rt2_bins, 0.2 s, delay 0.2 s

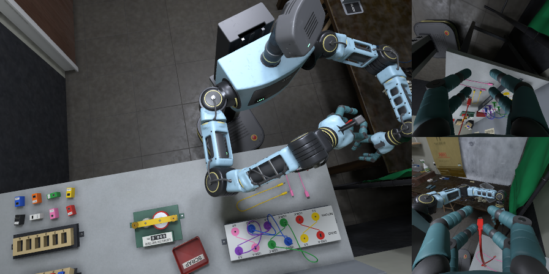R 366 37 559, 0 91 -42, 100 0 0, 23, tips 19 -20 131, 19 20 131, -19 11 131, -19 -12 131. L 504 260 168, 0 -38 -93, 100 0 0, 30, tips 19 23 131, 19 -23 131, -19 -24 131, -19 23 130. Base. Camera 344 -422 1209, -21 13 -97, 50 87 0

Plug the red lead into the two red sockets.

0 128 128 128 128 128 128 201 128 128 128 128 128 128 128 128 128 128 128 128 128 128 128 128 128 128 186 128 128 128 128 128 128 128 128 128 128 128 128 128 128 128
